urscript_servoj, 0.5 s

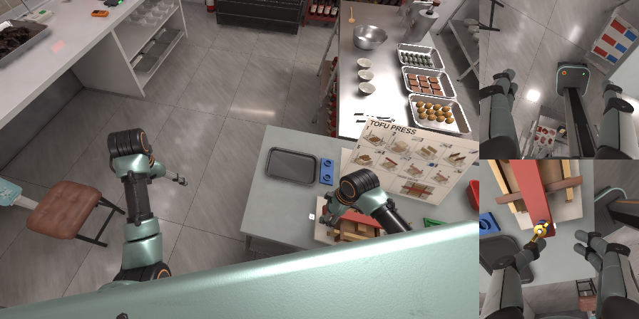R joints -24 34 113 31 -85 -134, 297 -361 951, 0 0 -100, -83 55 0, 43, tips 0 -29 145, 12 31 146, -12 31 147. L joints 9 -10 106 -11 -115 87, 448 195 1056, 0 0 -100, 0 -100 0, 126, tips 0 75 145, 12 -74 147, -12 -74 147. Torso joints 942. Base. Camera 119 -10 1689, 52 -9 -85, -17 -99 0
servoj([-0.4220, 0.5894, 1.9757, 0.5345, -1.4915, -2.3338]) # right
rq_move(169) # right
set_thumb([0.000, -0.029, 0.145]) # right
set_index([0.012, 0.031, 0.146]) # right
set_middle([-0.012, 0.031, 0.147]) # right
servoj([0.1563, -0.1674, 1.8560, -0.1834, -2.0088, 1.5189]) # left
rq_move(0) # left
set_thumb([0.000, 0.075, 0.145]) # left
set_index([0.012, -0.074, 0.147]) # left
set_middle([-0.012, -0.074, 0.147]) # left
set_torso([0.942])
set_base([0.000, 0.000, 0.0000])

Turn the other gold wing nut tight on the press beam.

servoj([-0.4385, 0.7121, 1.9201, 0.6460, -1.4053, -2.3934]) # right
rq_move(161) # right
set_thumb([0.000, -0.033, 0.145]) # right
set_index([0.012, 0.032, 0.146]) # right
servoj([0.1554, -0.1665, 1.8575, -0.1818, -2.0095, 1.5191]) # left
set_base([0.000, 0.000, 0.0002])
